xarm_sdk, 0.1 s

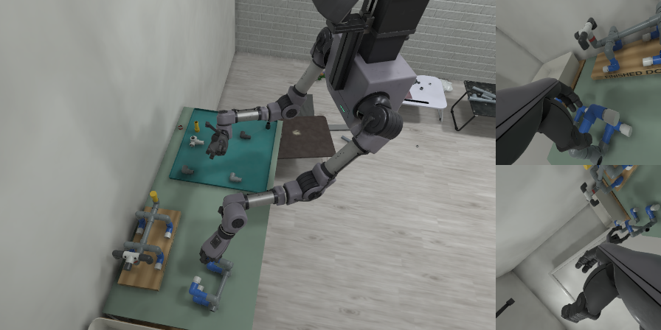R 564 -5 404, -1 44 90, 51 77 -38, 73, tips 15 3 124, 24 90 125, 5 91 125, -11 40 66, -27 38 60. L 645 365 177, -4 8 -100, -92 -40 0, 51, tips 15 -14 124, 23 -80 125, 5 -80 125, -11 -41 64, -27 -38 57. Base. Camera 657 827 1428, -16 -55 -82, -97 23 3
right.set_servo_cartesian([564.2, -4.7, 404.3, -22.8, -13.7, -28.0])
right.set_gripper_position(646)
right.move_thumb(15.1, 2.7, 123.9)
right.move_index(24.4, 90.2, 125.5)
right.move_middle(5.0, 91.1, 125.3)
right.move_ring(-11.3, 39.8, 65.7)
right.move_little(-27.1, 37.8, 59.9)
left.set_servo_cartesian([645.0, 364.9, 176.8, 179.8, 4.8, -66.6])
left.set_gripper_position(450)
left.move_thumb(14.7, -13.8, 124.3)
left.move_index(23.4, -79.5, 125.1)
left.move_middle(5.0, -79.7, 125.4)
left.move_ring(-11.4, -40.8, 64.0)
left.move_little(-27.2, -38.2, 57.3)
base.move(0.0, 0.0, 0.0)

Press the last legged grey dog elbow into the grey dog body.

right.set_servo_cartesian([564.1, -4.9, 404.3, -22.8, -13.7, -28.0])
right.set_gripper_position(650)
right.move_thumb(15.2, 2.8, 123.9)
right.move_index(24.7, 90.4, 125.5)
right.move_middle(5.0, 91.0, 125.3)
right.move_ring(-11.5, 40.0, 65.5)
right.move_little(-27.4, 38.0, 59.1)
left.set_servo_cartesian([626.3, 380.9, 177.1, 178.0, 5.3, -50.9])
left.set_gripper_position(434)
left.move_thumb(15.0, -14.1, 124.3)
left.move_index(23.4, -78.3, 125.2)
left.move_middle(5.0, -79.0, 125.6)
left.move_ring(-11.5, -40.1, 65.8)
left.move_little(-27.4, -37.8, 59.1)
